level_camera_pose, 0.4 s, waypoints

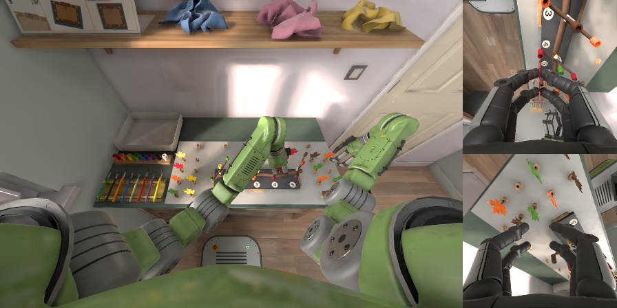R 502 626 384, -17 98 13, -59 0 -81, 34, tips 19 -25 146, 18 25 147, -18 25 146, -18 -25 146. L 202 576 300, 35 94 0, 1 0 100, 0, tips 19 6 146, 18 -7 146, -18 -7 146, -18 6 146. Base. Head 0 57. Camera 1650, 0 84 54, 100 0 0
R625656346483598513441500419034t500500500i500500500m500500500r500500500 L550644325535594500501500600000t500500500i500500500m500500500r500500500 B500500500 E500500

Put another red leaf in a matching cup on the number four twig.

L551647325535594499500500600000t500495498i500508496m500508496r500491496
